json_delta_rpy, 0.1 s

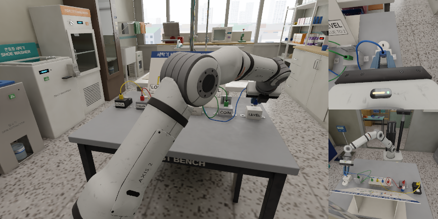R 657 -486 85, 70 -10 -70, -13 -99 0, 17. Camera -117 -192 373, 91 13 -40, 12 -99 -3

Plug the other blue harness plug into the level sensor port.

{"arm": {"position": {"x": -0.1, "y": -0.1, "z": -2.8}, "grip": 0.00}}
